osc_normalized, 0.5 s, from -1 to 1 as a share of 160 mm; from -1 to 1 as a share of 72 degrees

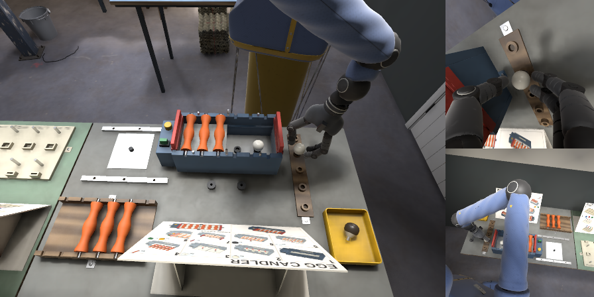R 485 193 884, 13 -24 -96, 17 96 -22, 43, tips 0 -33 176, 15 32 178, -15 32 178. Base. Camera 1013 112 1570, -52 -20 -83, -34 94 -2

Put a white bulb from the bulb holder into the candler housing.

[-0.001, 0.000, -0.050, 0.000, 0.000, 0.000, 0.44, 0.000, 0.000, 0.000, 0.000, 0.000, 0.000, 0.000, 0.000, 0.000, 0.000, 0.000, 0.000]
